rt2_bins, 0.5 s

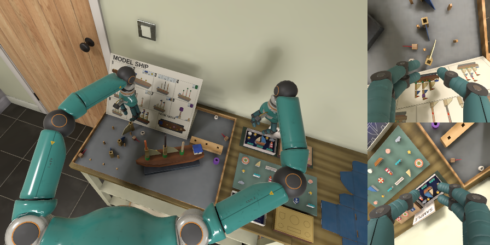R 486 -544 1046, 1 0 -100, 83 55 1, 29, tips 0 -24 145, 12 23 147, -12 23 147. L 603 29 945, -11 6 -99, 61 79 -2, 28, tips 0 23 145, 12 -22 147, -12 -22 147. Base. Camera -24 -144 1839, 55 -8 -83, -2 -100 8

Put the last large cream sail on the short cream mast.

0 128 128 128 128 128 128 196 128 128 128 128 128 128 128 128 128 129 127 100 129 128 129 200 128 128 128 128 128 128 128 128 128 128 128 128
